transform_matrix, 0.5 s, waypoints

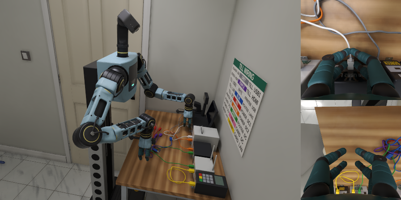R 246 -234 99, 1 0 -100, 0 100 0, 20, tips 19 -18 131, 19 18 131, -19 18 131, -19 -18 131. L 485 241 48, 4 1 -100, -1 100 1, 0, tips 18 4 131, 19 -5 131, -19 -13 130, -19 13 130. Base. Camera 367 -1021 798, -13 90 -41, 98 17 6
right matrix: -1.000 0.003 0.008 0.246 0.003 1.000 0.002 -0.234 -0.008 0.002 -1.000 0.099; gripper: 0.020; thumb: 0.019 -0.018 0.131; index: 0.019 0.018 0.131; middle: -0.019 0.018 0.131; ring: -0.019 -0.018 0.131
left matrix: -0.999 -0.008 0.044 0.485 -0.007 1.000 0.006 0.241 -0.044 0.005 -0.999 0.048; gripper: 0.000; thumb: 0.018 0.004 0.131; index: 0.019 -0.005 0.131; middle: -0.019 -0.013 0.130; ring: -0.019 0.013 0.130
base: 0.000 0.000 0.000

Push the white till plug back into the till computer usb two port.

right matrix: -1.000 0.003 0.006 0.247 0.003 1.000 0.001 -0.234 -0.006 0.001 -1.000 0.098; thumb: 0.019 -0.019 0.131
left matrix: -0.999 -0.008 0.051 0.492 -0.007 1.000 0.006 0.241 -0.051 0.006 -0.999 0.048; thumb: 0.018 -0.022 0.112; index: 0.019 0.033 0.100; middle: -0.019 0.024 0.104; ring: -0.019 -0.025 0.104
base: 0.000 0.000 -0.001
